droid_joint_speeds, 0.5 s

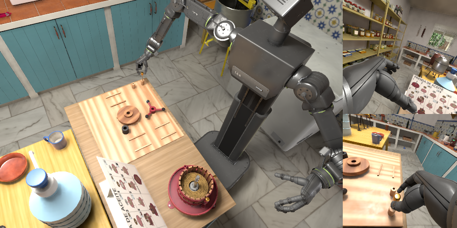R joints 50 98 -120 84 63 27 68, 267 -594 913, 24 37 -90, 83 -55 0, 13, tips 13 21 105, 13 58 106, 6 36 62, -8 34 56, -18 33 50. L joints -1 53 31 125 71 -61 64, 485 344 1277, 49 -73 -49, -86 -49 -12, 81, tips 13 10 103, 18 -89 104, 3 -89 105, -11 -90 102, -24 -88 86. Torso joints 867. Base. Camera 907 260 1960, -44 -39 -81, -73 68 6

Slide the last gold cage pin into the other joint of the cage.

[0.00, 0.00, 0.00, 0.00, 0.00, 0.00, 0.00, 1.00, 0.000, 0.010, -0.002, 0.003, -0.017, -0.002, 0.000, 0.000, 0.000, 0.000, 0.000, 0.000, 0.000, 0.000, 0.000, 0.00, 0.00, 0.00, 0.00, 0.00, 0.00, 0.00, 0.00, 0.000, 0.000, 0.000, 0.000, 0.000, 0.000, 0.000, 0.000, 0.000, 0.000, 0.000, 0.000, 0.000, 0.000, 0.000, 0.000, 0.000, 0.000, 0.000]
